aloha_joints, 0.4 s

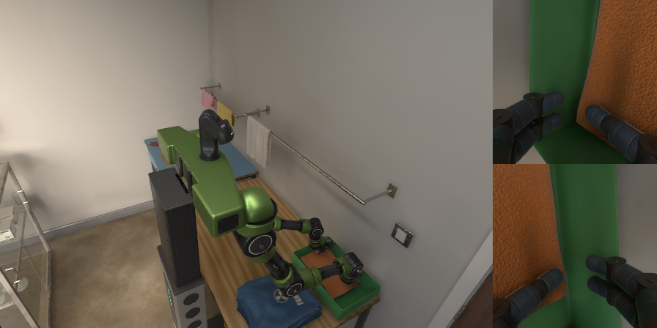R joints 5 22 66 6 -80 -11, 710 -241 68, 73 13 -67, 67 0 74, 22, tips 0 -20 146, 12 19 147, -12 19 147. L joints -25 31 50 -1 -73 23, 708 -27 68, 74 -5 -67, -67 0 -74, 21, tips 0 19 145, 12 -19 147, -12 -19 147. Torso joints 699. Base. Camera -270 -794 1349, 41 73 -54, 88 -48 3
[-0.435, 0.545, 0.877, -0.023, -1.280, 0.406, 0.16, 0.000, 0.019, 0.145, 0.012, -0.019, 0.147, -0.012, -0.019, 0.147, 0.094, 0.375, 1.145, 0.112, -1.396, -0.196, 0.18, 0.000, -0.020, 0.146, 0.012, 0.019, 0.147, -0.012, 0.019, 0.147, 0.699, 0.000, 0.000, 0.000]

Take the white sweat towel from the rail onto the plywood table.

[-0.428, 0.513, 0.972, -0.001, -1.339, 0.378, 0.17, 0.000, 0.020, 0.145, 0.012, -0.019, 0.147, -0.012, -0.019, 0.147, 0.095, 0.358, 1.212, 0.111, -1.446, -0.191, 0.18, 0.000, -0.020, 0.146, 0.012, 0.019, 0.147, -0.012, 0.019, 0.147, 0.699, 0.000, 0.000, 0.000]
